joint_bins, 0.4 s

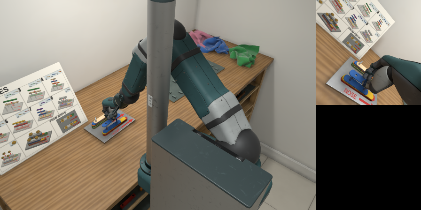R joints -84 47 107 -15 -3, 107 587 82, 4 6 -100, 6 100 6, 5, tips 15 38 123, 23 56 124, 7 60 124. Torso joints 720. Base. Camera -448 -165 924, 58 50 -64, 67 -74 3

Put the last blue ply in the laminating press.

128 131 127 127 128 0 128 128 128 128 128 128 128 128 128 128 128 128 128
